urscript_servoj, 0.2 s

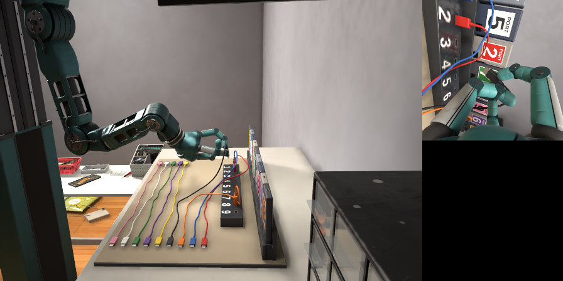R joints 4 4 110 27 -86 -8, 577 71 128, 90 34 -26, 35 -24 90, 27, tips 0 29 107, 16 9 136, -15 9 136. Torso joints 731. Base. Camera 759 -858 436, -23 93 -27, 97 24 -3
servoj([0.0760, 0.0759, 1.9165, 0.4661, -1.4960, -0.1455])
rq_move(209)
set_thumb([0.000, 0.029, 0.107])
set_index([0.016, 0.009, 0.136])
set_middle([-0.015, 0.009, 0.136])
set_torso([0.731])
set_base([0.000, 0.000, 0.0000])

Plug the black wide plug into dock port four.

servoj([-0.0301, 0.1219, 1.8768, 0.1660, -1.5248, -0.1160])
rq_move(236)
set_index([-0.008, -0.005, 0.113])
set_middle([0.009, -0.005, 0.113])
set_base([0.000, 0.000, -0.0001])
